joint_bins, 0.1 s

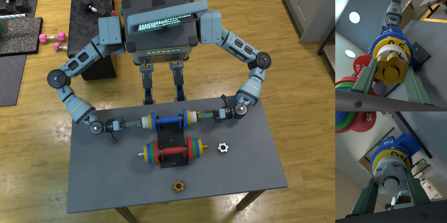R joints 96 62 -95 100 3 52 -2, 461 -161 885, 0 100 0, -47 0 -88, 45. L joints 65 59 -54 102 -22 53 -162, 460 156 885, 2 -100 -1, -46 0 -89, 45. Torso joints 360. Base. Camera 1122 -49 2151, -49 3 -87, 11 99 -2

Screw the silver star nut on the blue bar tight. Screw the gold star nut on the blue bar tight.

123 129 134 129 125 126 111 141 131 129 124 128 131 128 146 141 128 128 128 128
